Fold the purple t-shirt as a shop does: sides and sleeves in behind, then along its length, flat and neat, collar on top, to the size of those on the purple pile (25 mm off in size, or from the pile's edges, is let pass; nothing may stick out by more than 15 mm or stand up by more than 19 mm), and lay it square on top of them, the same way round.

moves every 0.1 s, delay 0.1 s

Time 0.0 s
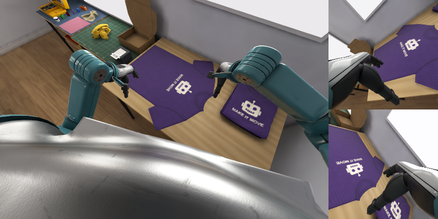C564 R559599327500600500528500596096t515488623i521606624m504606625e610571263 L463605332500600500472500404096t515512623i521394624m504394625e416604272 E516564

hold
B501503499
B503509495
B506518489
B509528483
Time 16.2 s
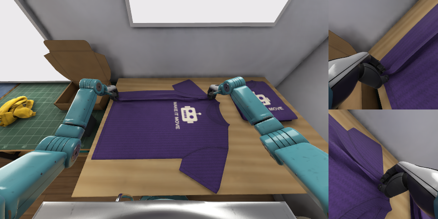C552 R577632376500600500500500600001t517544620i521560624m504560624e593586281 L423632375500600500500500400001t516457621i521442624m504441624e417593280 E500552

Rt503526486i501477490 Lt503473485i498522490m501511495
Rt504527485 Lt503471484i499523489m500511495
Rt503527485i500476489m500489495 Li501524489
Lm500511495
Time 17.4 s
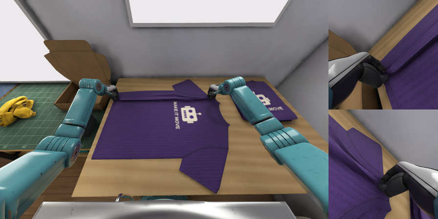C552 R577632376500600500500500600000t517544621i520559625m505558624e593586281 L423632375500600500500500400000t517457622i522442625m505443624e417593280 E500552

hold
R500500500 L500500500t503469482
R500497500 L500498500
R500492500 L499493501i498526487
R500486500 L499487501
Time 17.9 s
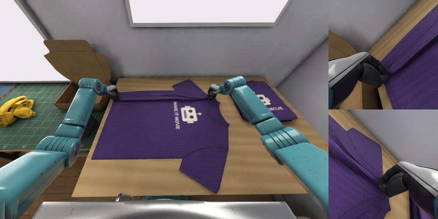C552 R577631375500600500500500600000t518544621i521559625m505558624e593586281 L423631375500600499500499400000t517457622i521442625m504444624e417592280 E500552

R500480501 L499481500
R500475501 L500477500
R500471500501500500500 L500473500501500500500
R501470500502500500500e509490502 L500471500502500500500
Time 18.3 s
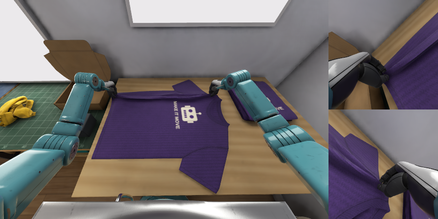C552 R577622376500600500500500600000t518544621i521559625m505558624e595584281 L423623375500600500500500400000t517457622i521442625m504444624e416591281 E500552

R501469500503500500500 L499470500503500500500
R500468499503500500500 L499470500503500500500
R500469499504500500500 L500470500504500500500
R500469500505500500500 L500470499505500500500
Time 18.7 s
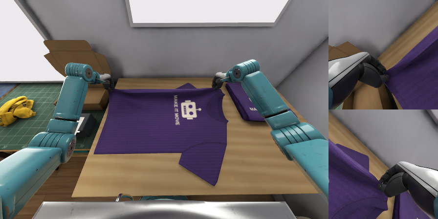C552 R577609375500600505500495600000t518544621i521559625m505558624e598580282 L423611375500600504500504400000t517457622i521442625m504444624e414589282 E500552

R500469499506500500500 L500469499507500500500
R500468499507500500500 L500469499508500500500
R500469499508500500500 L500469499508500500500
R500469499509500500500 L500469499509500500500
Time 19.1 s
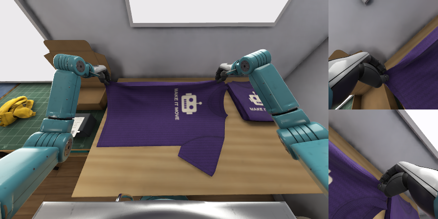C552 R577596376500599514500486599000t518544621i521559625m505558624e601578281 L423597375500599515500515401000t517457622i521442625m504444624e412588282 E500552

R500470498510500500500 L500469499510500500500
R500470498511500500500m499487494 L499469498510500500500
R500472498511500500500 L499470498510500500500
R500474499510500501500 L500473499510500500500
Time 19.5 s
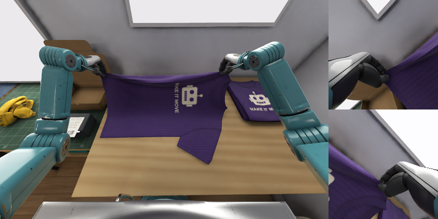C552 R577583375501596529500471596000t518544621i521559625m504558625e604577280 L423584375500596528500528404000t517457622i521441625m504444624e410588282 E500552

R500479499509500501500t503530483 L500478499509500500500
R500483499507500500500 L500482499508500500500
R500489499505500500500 L500488499505500500500
R500493500503500500500i498473487 L500493500503500500500m501512494
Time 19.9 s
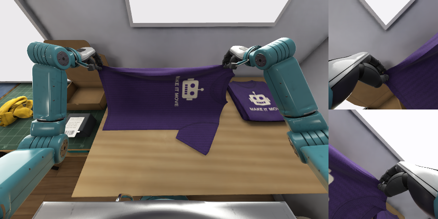C552 R577574375500592540500460592000t518545621i521560625m503558625e606577278 L423575375500592540500540408000t517457622i521441625m504444624e409588281 E500552

hold
R500499500501500500500 L500499500
Rm502486493
hold
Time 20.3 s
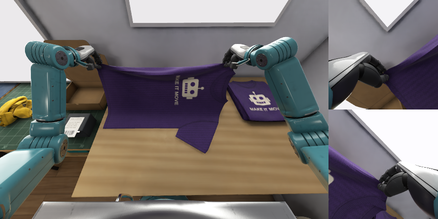C552 R577573375500591542500458591000t518545621i522560626m503558625e606577278 L423574375500591542500542409000t517457622i521441625m504444624e409588281 E500552

Rm501486493
hold
hold
hold
hold
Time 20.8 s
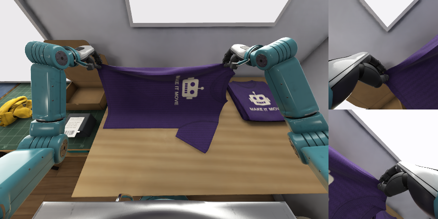C552 R577573375500591542500458591000t518545621i522560626m505558625e606577278 L423574375500591542500542409000t517457622i521441625m504444624e409588281 E500552

hold
hold
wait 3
R501498500 L500499500
R501497500501500500500 L500497500501499500500
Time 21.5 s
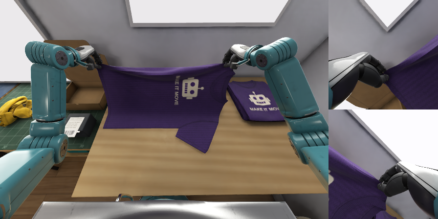C552 R577573375500591542500458591000t518545621i522560626m504558625e606577278 L423574375500591542500542409000t517457622i521441625m504444624e409588281 E500552

R501494500502500500500 L500494500502499500500
R500492500502500500500 L500491500503500500500
R500488501503500500500 L500488501503500500500
R501485501504500500500 L500485501504500500500
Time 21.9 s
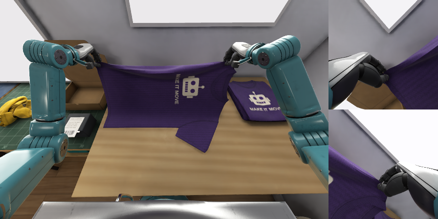C552 R577571376500590544500456590000t518545621i522560626m504558625e606577278 L423571375500590544500544410000t517457622i521441625m504444624e409588281 E500552

R501482501505500500500 L501482501505500500500
R501479501506500500500t502530483 L500480501506500500500
R501476502507500500500 L500477502506500500500
R502474503507500500500 L501474503507500500500
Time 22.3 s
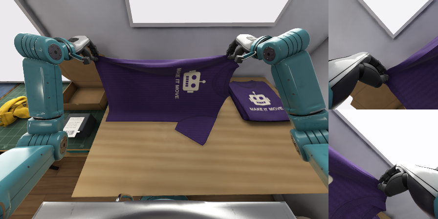C552 R577562376500586551500449586000t518545621i522560626m504558625e607575279 L423563376500586551500551414000t517456621i521441625m504444624e409586282 E500552

R502472503507500500500 L501471504508500500500
R502470504508500500500e502490505 L501470504508500500500
R501469505508500500500 L501469505508500500500
R502470505508500500500 L501470505508500501500
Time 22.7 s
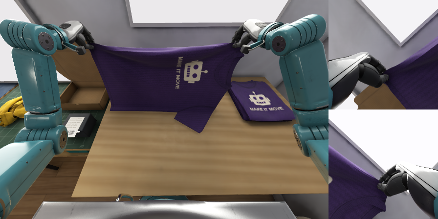C552 R578550378500580560500440580000t518545621i522560626m504559626e607572280 L424551378500580560500560420000t517456621i521441625m504444624e410583285 E500552

R502470505508500500500 L501470506508500501500
R502470505508500500500i497472486 L501470506507500500500
R502470506507500500500 L501470506507500500500
R502470506507500500500 L501471506507500500500
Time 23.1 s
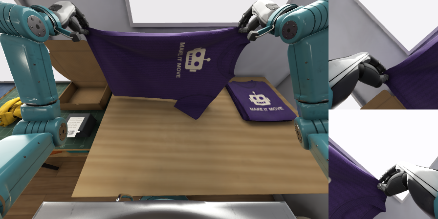C552 R579537381500573569500431573000t518545621i522560626m504559626e606569283 L424538381500573568500568427000t517456621i521441625m504443625e411578289 E500552

R502470507507500500500 L501471507507500500500
R501471507507500500500 L501471508507500500500
R501471508507500500500 L502470508507500500500
R502471509507500500500 L502471509507500500500
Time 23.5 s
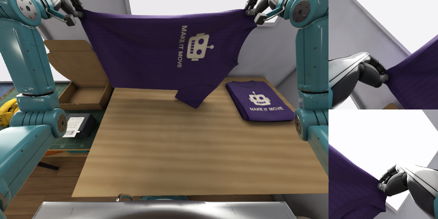C552 R580525384500566575500425566000t518546621i522560626m504559626e604564287 L425525384500566575500575434000t517456621i521441625m504443625e412572293 E500552

R502471510507500500500 L501471510507500500500
R502472510507500500500 L501472510507500500500
R502473510506500500500 L501473510506500500500
R502474510506500500500 L502475510506500500500
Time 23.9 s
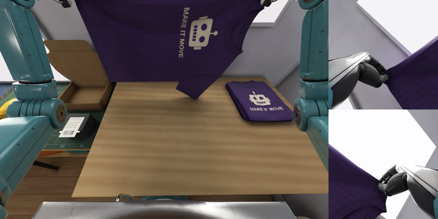C552 R580512389500559581500419559000t518546621i522560626m504559626e602559291 L425513389500559581500581441000t517456621i521441625m504443625e414565297 E500552

R502477510505500500500 L501477510505500500500
R502480509505500500500 L501480509504500500500
R501482508504500500500 L501482508504500500500
R501485506503500500500 L501485507504500500500
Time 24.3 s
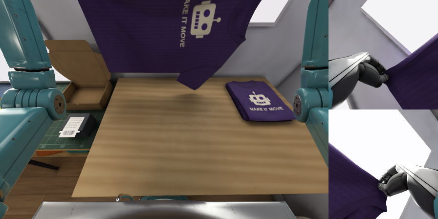C552 R581503393500553585500415553000t518546621i522560626m504559626e599553294 L426503393500554584500584446000t517456621i521441625m504443625e416559300 E500552

R501489505502500500500 L500489505
R501491504502500500500 L500491503502499500500
R500494503 L500494502
R500496502 L500496502501500500500
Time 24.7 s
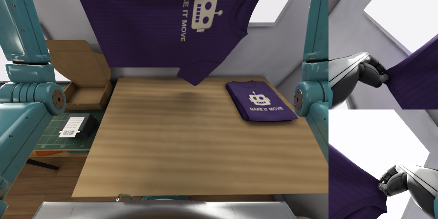C552 R582498395500551586500414551000t518546621i522560626m504559626e597549296 L426499395500551586500586449000t517456621i521441625m504443625e418555302 E500552

R500498501501501500500
hold
hold
hold
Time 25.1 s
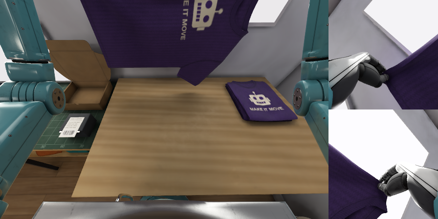C552 R581497396500550587500413550000t518546621i522560626m504559626e596549296 L426498396500550586500586450000t517456621i521441625m504443625e418554302 E500552

hold
hold
hold
hold
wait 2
